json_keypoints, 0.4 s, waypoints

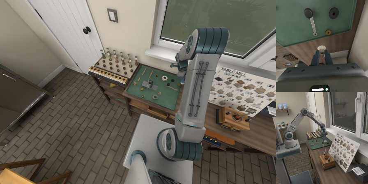R 565 -23 125, -11 -44 -89, 97 -24 0, 17. Base. Camera -14 174 754, 47 18 -87, 35 -94 0
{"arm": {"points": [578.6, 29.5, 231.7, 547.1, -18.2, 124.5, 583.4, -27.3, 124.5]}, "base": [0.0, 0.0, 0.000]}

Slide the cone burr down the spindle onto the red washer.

{"arm": {"points": [540.1, -68.5, 336.9, 515.4, -117.7, 229.8, 534.7, -123.1, 229.7]}}
